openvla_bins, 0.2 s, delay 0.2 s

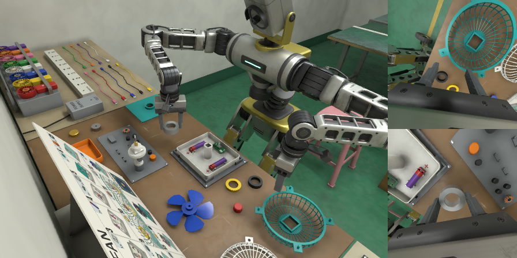R -88 -14 1039, -2 79 62, -99 7 -12, 59. L 269 154 817, -2 79 62, -60 49 -64, 64. Base. Camera 718, 2 -79 -62

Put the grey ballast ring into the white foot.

156 136 111 128 128 128 114 128 128 128 128 128 128 148 128 128 128
